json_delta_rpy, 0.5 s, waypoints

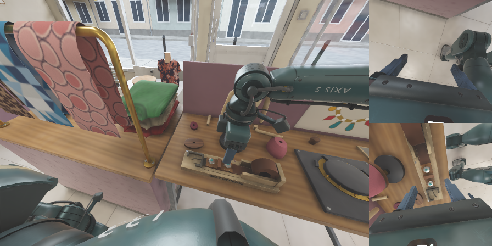R 371 -45 916, 0 0 -100, -100 1 0, 69. L 105 340 607, -1 0 -100, -1 -100 0, 110. Base. Camera 111 22 1221, 73 19 -65, 26 -97 0

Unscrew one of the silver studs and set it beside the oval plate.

{"right": {"position": {"x": 8.5, "y": 14.7, "z": -36.0}, "rotation": {"roll": 0.4, "pitch": -0.1, "yaw": 0.5}}, "left": {"position": {"x": -0.4, "y": 0.1, "z": -0.1}, "rotation": {"roll": 0.2, "pitch": -0.5, "yaw": 0.4}}, "base": {"forward": -0.6, "left": 0.3, "turn_left": 0.0}}
